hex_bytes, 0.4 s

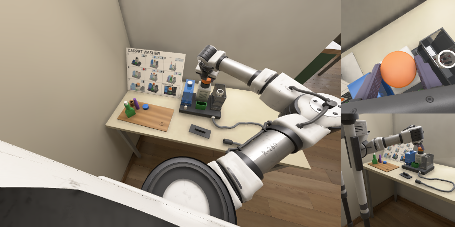R 219 415 580, 30 82 49, 84 1 -54, 56. Base. Camera 1379, 0 80 60, 100 0 0

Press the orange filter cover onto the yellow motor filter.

7CD80184980080080094B800800800
